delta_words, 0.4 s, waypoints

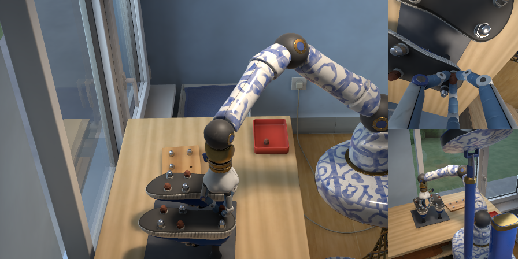R 14 1101 1100, 0 100 -1, 99 -1 -12, 12, tips 0 -15 146, 12 7 146, -12 7 145. Base. Camera 1278, -3 60 80, 100 6 0

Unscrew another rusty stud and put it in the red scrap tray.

R right 1 up 1 away 1 ccw 23 close 12t500511494i486491491m515492491 B500500500
